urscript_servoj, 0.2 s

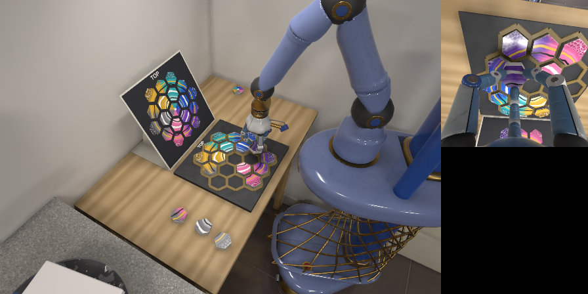R joints -1 23 -9 134 9 24 -61, 380 -39 81, -1 0 -100, 70 71 0, 34, tips 0 -24 147, 22 12 147, -22 13 147. Torso joints 579. Base. Camera 374 728 892, 12 -66 -74, -99 -17 -1
servoj([-0.0227, 0.4018, -0.1571, 2.3424, 0.1539, 0.4133, -1.0564])
rq_move(194)
set_thumb([0.000, -0.024, 0.147])
set_index([0.022, 0.012, 0.147])
set_middle([-0.022, 0.013, 0.147])
set_torso([0.579])
set_base([0.000, 0.000, 0.0000])

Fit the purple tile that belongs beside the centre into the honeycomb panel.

servoj([-0.0004, 0.4216, -0.0799, 2.3149, 0.0786, 0.4144, -1.2254])
rq_move(220)
set_thumb([0.000, -0.012, 0.142])
set_index([0.006, 0.003, 0.140])
set_middle([-0.006, 0.004, 0.140])
set_base([0.000, 0.000, 0.0001])
